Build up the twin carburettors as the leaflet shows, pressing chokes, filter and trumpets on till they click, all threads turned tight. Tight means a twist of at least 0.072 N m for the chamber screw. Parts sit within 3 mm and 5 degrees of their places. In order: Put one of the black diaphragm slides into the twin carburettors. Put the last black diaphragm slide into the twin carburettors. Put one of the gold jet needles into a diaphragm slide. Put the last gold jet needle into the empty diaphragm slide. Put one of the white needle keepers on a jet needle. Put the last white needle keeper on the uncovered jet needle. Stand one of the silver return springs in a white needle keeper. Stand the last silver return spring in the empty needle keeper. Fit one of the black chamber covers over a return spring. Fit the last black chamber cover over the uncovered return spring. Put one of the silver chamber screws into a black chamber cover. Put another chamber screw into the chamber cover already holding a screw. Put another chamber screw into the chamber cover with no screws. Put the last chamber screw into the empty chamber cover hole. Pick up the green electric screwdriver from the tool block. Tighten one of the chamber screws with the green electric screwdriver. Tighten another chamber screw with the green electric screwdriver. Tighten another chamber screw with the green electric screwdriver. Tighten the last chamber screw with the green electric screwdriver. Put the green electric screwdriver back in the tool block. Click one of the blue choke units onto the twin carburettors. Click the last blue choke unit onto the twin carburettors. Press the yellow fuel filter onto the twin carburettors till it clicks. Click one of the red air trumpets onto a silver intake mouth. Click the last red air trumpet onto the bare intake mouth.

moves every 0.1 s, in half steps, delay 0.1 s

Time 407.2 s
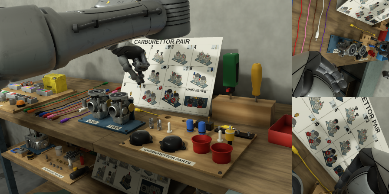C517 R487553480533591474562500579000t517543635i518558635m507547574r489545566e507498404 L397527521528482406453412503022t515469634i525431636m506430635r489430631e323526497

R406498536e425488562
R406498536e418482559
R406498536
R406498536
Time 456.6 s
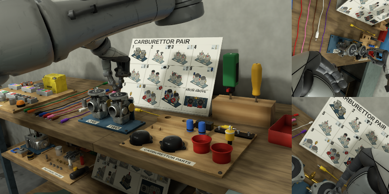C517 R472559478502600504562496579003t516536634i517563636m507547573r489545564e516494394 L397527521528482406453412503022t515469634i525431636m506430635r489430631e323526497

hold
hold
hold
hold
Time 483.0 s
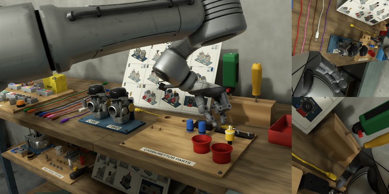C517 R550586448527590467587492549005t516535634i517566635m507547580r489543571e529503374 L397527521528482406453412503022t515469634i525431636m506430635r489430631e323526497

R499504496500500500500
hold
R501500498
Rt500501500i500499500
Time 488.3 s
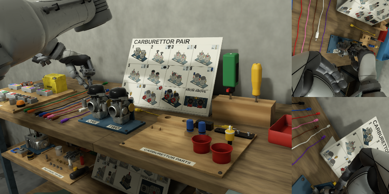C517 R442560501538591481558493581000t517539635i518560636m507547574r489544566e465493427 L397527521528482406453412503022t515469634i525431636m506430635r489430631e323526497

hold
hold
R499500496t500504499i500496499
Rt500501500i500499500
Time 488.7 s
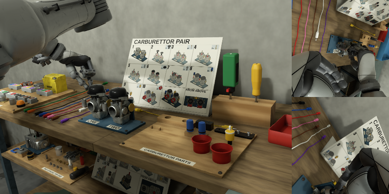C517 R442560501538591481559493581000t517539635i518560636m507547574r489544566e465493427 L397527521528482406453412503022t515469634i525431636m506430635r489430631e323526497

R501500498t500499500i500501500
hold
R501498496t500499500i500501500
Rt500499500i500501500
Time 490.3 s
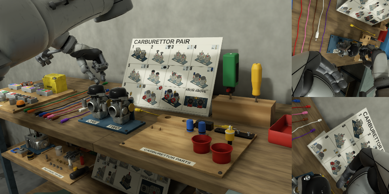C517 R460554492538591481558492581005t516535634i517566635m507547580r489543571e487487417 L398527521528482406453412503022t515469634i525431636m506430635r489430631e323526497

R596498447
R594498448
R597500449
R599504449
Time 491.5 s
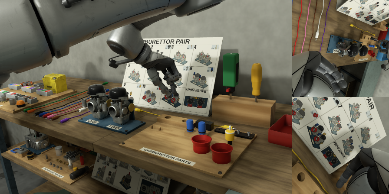C517 R521564461539590481558492581005t516535634i517566635m507547580r489543571e527489375 L397527521528482406453412503022t515469634i525431636m506430635r489430631e323526497

R591532451
R589534451
R591534451
R586530454
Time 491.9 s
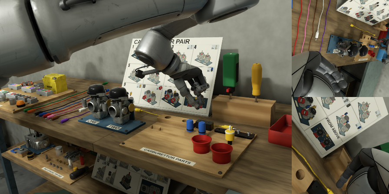C517 R541572450539590481558492581005t516535634i517566635m507547580r489543571e532492361 L397527521528482406453412503022t515469634i525431636m506430635r489430631e323526497

R574526459
R554518470
R533512482
R515504492
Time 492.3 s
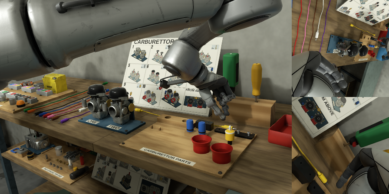C517 R555577443538590481558492581005t516535634i517566635m507547580r489543571e535495354 L398527521528482406453412503022t515469634i525431636m506430635r489430631e323526497

hold
hold
hold
hold
R497520497
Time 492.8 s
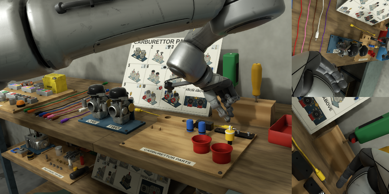C517 R556578443539590481558492581005t516535634i517566635m507547580r489543571e535495353 L397527521528482406453412503022t515469634i525431636m506430635r489430631e323526497

R495540497
R497544497
R500534498
R499518496
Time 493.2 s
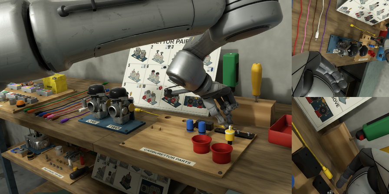C517 R556585443539590481558492581005t516535634i517566635m507547580r489543571e535499355 L397527521528482406453412503022t515469634i525431636m506430635r489430631e323526497

R500504498
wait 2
Rt500501500
Rt501504500i500497500
hold
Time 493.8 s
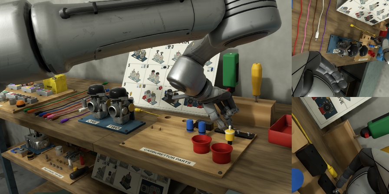C517 R556587443539590481558492581004t516536634i517566635m507547580r489543571e535500355 L397527521528482406453412503022t515469634i525431636m506430635r489430631e323526497

Rt501504500
Rt500503500i500497500
Rt500503500i500497500
Rt500499500i500500501
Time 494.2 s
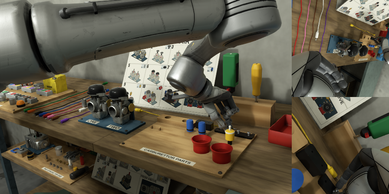C517 R556587443539590481558492581000t517540634i517563635m507547580r489543571e535500355 L397527521528482406453412503022t515469634i525431636m506430635r489430631e323526497

Rt500503499i500497499m500500499r500500499
Rm500500497r500500497
Rt501505499i501495498m500500496
Rr500500497
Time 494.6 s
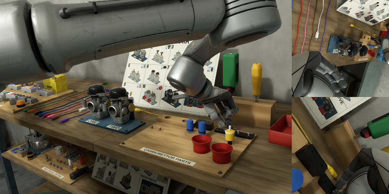C517 R556587443539590481558492581000t517540634i517562635m507547579r489543570e535500355 L397527521528482406453412503022t515469634i525431636m506430635r489430631e323526497

Rm500500497r500501497
Ri500497499m500500497
R500496498
R499486496
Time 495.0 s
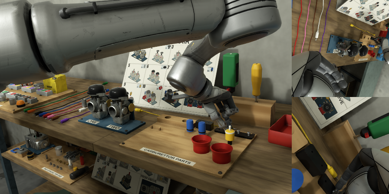C517 R556587443539590481558492581000t517540634i517562635m507547574r489544566e535500355 L397527521528482406453412503022t515469634i525431636m506430635r489430631e323526497

R497472497
R494450499
R484434504
R457438517
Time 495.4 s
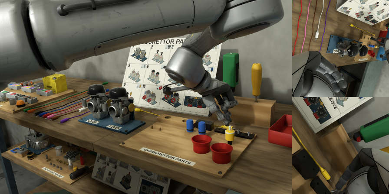C517 R554577443539590481558492581000t517540634i517562635m507547574r489544566e534495354 L397527521528482406453412503022t515469634i525431636m506430635r489430631e323526497

R429450530
R415458539
R411464540
R409468539
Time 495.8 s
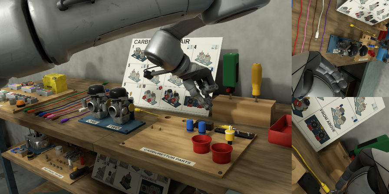C517 R537568451539590481558492581000t517540634i517562635m507547574r489544566e531490363 L397527521528482406453412503022t515469634i525431636m506430635r489430631e323526497

R411466539
R411466539
R411466539
R411468540
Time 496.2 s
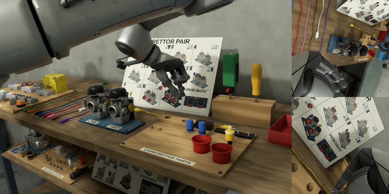C517 R520562459539590481558492581000t517540634i517562635m507547574r489544566e527488374 L397527521528482406453412503022t515469634i525431636m506430635r489430631e323526497

R411468540
R411468539
R410470537
R409474539
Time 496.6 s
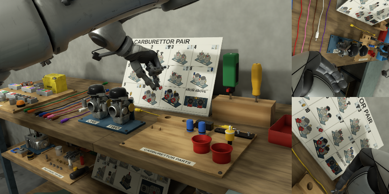C517 R499555470539590481558492581000t517540634i517562635m507547574r489544566e515484392 L397527521528482406453412503022t515469634i525431636m506430635r489430631e323526497

R409480541
R409488541
R407494539
R407498539
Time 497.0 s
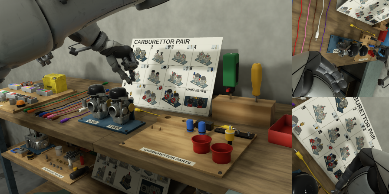C517 R481552478539590481558492581000t517540634i517562635m507547574r489544566e505483403 L397527521528482406453412503022t515469634i525431636m506430635r489430631e323526497

R407498541
R415504538
R423512531
R451522518
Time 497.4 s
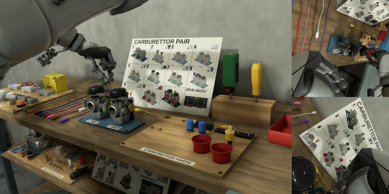C517 R460553488539590480558492581000t517540634i517562635m507547574r489544566e485485418 L397527521528482406453412503022t515469634i525431636m506430635r489430631e323526497

R477530508
R496522499
hold
hold
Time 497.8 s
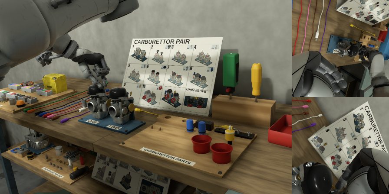C517 R457558490539590481558492581000t517540634i517562635m507547574r489544566e483488420 L398527521528482406453412503022t515469634i525431636m506430635r489430631e323526497

R500498498
hold
R499504496
R501508494e502516501
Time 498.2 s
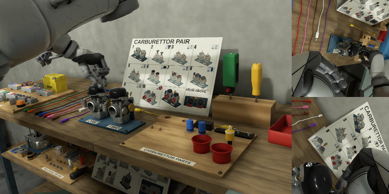C517 R457558490539590481558492581000t517540634i517562635m507547574r489544566e483488420 L397527521528482406453412503022t515469634i525431636m506430635r489430631e323526497

R501510496
R501508498
R500504498
hold
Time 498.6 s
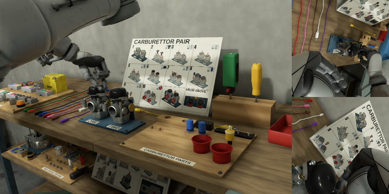C517 R457560490539590481558492581000t517540634i517562635m507547574r489544566e483490420 L397527521528482406453412503022t515469634i525431636m506430635r489430631e323526497

hold
hold
R501500496t500503500i500499500
Rt500501500i500499500
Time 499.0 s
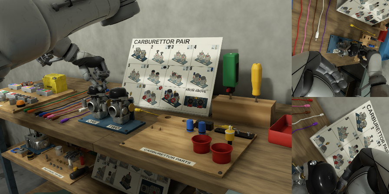C517 R457561489539590481558492581000t517540634i517562635m507547574r489544566e483491420 L397527521528482406453412503022t515469634i525431636m506430635r489430631e323526497

R501500498t500499500i500501500
hold
Rt500499500i500501500
Rt500499500i500502500
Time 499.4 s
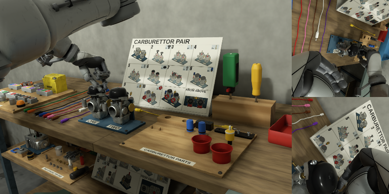C517 R457561490539590481558492581000t517539635i517563635m507547574r489544566e483491420 L397527521528482406453412503022t515469634i525431636m506430635r489430631e323526497

Rt499497500i499503500
hold
Rt500497500m500500502r500500502
Ri500501500r500499504
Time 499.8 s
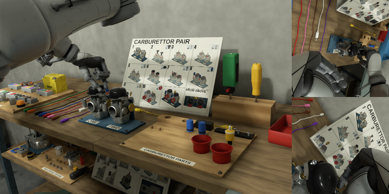C517 R457561490539590481558492581004t516536635i517565635m507547574r489544566e483491420 L397527521528482406453412503022t515469634i525431636m506430635r489430631e323526497

R501494496m500501504r500499504
R506476492m500500502
R519458487m500500502r500500502
R551464473500502500500m499500502
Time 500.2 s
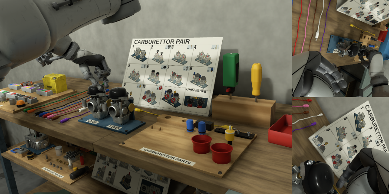C517 R459556489539590481558492581005t516535635i517566635m507547577r489543570e485488418 L397527521528482406453412503022t515469634i525431636m506430635r489430631e323526497

R583482459
R597494451500502500500m500500502
R599498451500502500500e575498444
R597500451500504500500e572504441
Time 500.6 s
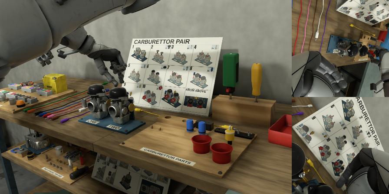C517 R478554479539590481559492580005t516535635i517566635m507547580r489543571e501484407 L398527521528482406453412503022t515469634i525431636m506430635r489430631e323526497

R597504449
R597510449
R597514451500502500500
R595522452500504500500
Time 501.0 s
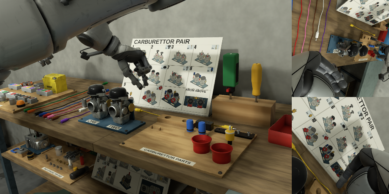C517 R499557469538590481560492579005t516535635i517566635m507547580r489543571e515485392 L397527521528482406453412503022t515469634i525431636m506430635r489430631e323526497

R595528452
R594530454500502500500
R593530452500504500500
R593530452
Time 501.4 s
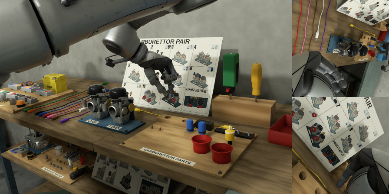C517 R519563459537590479562492578005t516535635i517566635m507547580r489543571e525487378 L397527521528482406453412503022t515469634i525431636m506430635r489430631e323526497

R594530454
R593532452500502500500
R593530452
R593530452500502500500
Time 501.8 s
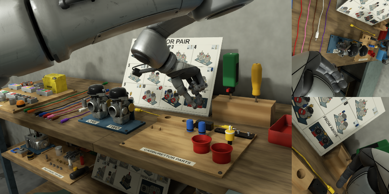C517 R539570449537590478563492577005t516535635i517566635m507547580r489543571e531490364 L397527521528482406453412503022t515469634i525431636m506430635r489430631e323526497

R593530452502504500500
R586528456
R575526461
R555516472
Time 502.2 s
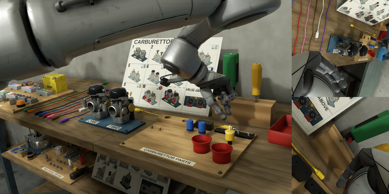C517 R558577440537590478565492576005t516535635i517566635m507547580r489543571e534494353 L397527521528482406453412503022t515469634i525431636m506430635r489430631e323526497

R533510482500502500500
R512502491
hold
R500498498
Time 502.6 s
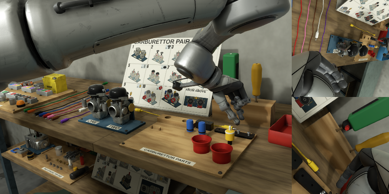C517 R562578438536590478565492575005t516535635i517566635m507547580r489543571e535494351 L397527521528482406453412503022t515469634i525431636m506430635r489430631e323526497

hold
R500502498
R498518500
R498536500500498498500
R500540500
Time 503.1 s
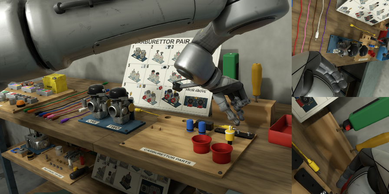C517 R562581438537590478565492575005t516535635i517566635m507547580r489543571e535497353 L397527521528482406453412503022t515469634i525431636m506430635r489430631e323526497

R500532498
R499518496
hold
hold
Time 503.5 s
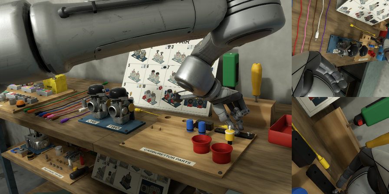C517 R562587438537590478565492576005t516535635i517566635m507547580r489543571e535499354 L398527521528482406453412503022t515469634i525431636m506430635r489430631e323526497

Rt501503500i500499500
Rt501506500i500496500
hold
Rt501505500i501495500
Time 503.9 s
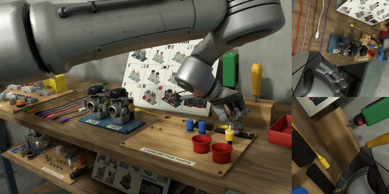C517 R562587438537590478565492576000t517540635i517563636m507547580r489543571e535499354 L397527521528482406453412503022t515469634i525431636m506430635r489430631e323526497

Rt500501500i500497500
Rt501505498i501496498m500500499r500500499
Rm500500497r500500497
Rt501507498i501495499
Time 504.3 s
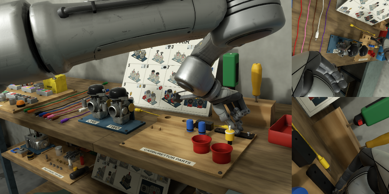C517 R562587438537590478565492576000t517540634i517562635m507547579r489543570e535499354 L397527521528482406453412503022t515469634i525431636m506430635r489430631e323526497

Rm500500497r500500497
Rm500500497r500501497
Rm500500497
R500498498
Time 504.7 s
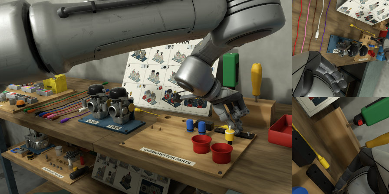C517 R562587438537590478565492576000t517541635i517562636m507547575r489544567e535499354 L397527521528482406453412503022t515469634i525431636m506430635r489430631e323526497

R500488498
R497474497
R493452498
R484436504
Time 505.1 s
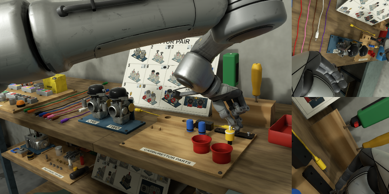C517 R561581438537590478565492576000t518544634i518559635m507547574r489544566e535496352 L398527521528482406453412503022t515469634i525431636m506430635r489430631e323526497

R459438518r500500499
R429450530500498500500i500498499
R431466529t500499501i500498500m500500506r500499506
R465484515t500501501i500497501r500499506
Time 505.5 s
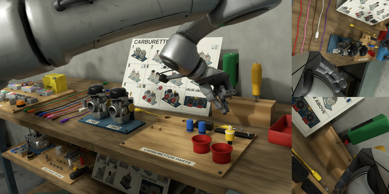C517 R551571443538590479564491576000t518545634i518558635m507547574r489544565e534492355 L397527521528482406453412503022t515469634i525431636m506430635r489430631e323526497

hold
Rt500503499i500497499r500500501
R503500495500498500500t501504498i501496498m500500499r500500499
R510502491500492500500t500500499i500500499m499500500
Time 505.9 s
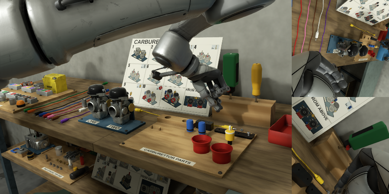C517 R549570444538590479564492577000t517544634i518557636m507547580r489543571e533491357 L398527521528482406453412503022t515469634i525431636m506430635r489430631e323526497

R521508485500486500500t499494500i499506500r500500501
R535514475500480500500t499491500i499508500m500500501r500500501
R544518469500474502500
R550520467502468501500
